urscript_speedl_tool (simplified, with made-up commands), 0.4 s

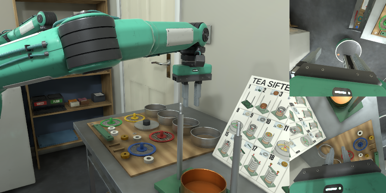R 143 224 742, 1 100 0, -98 1 -22, 26. L -475 144 1246, 0 100 0, 51 0 -86, 110. Base. Camera 419, -1 26 97, 100 2 0

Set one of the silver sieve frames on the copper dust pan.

right: speedl(in_tool([-0.152, -0.066, 0.152, 0.00, 0.00, 0.36]), a=5)
right: rq_move(196)
left: speedl(in_tool([0.000, 0.000, 0.000, 0.00, 0.00, 0.00]), a=5)
left: rq_move(0)
set_base([0.000, 0.000, 0.000])
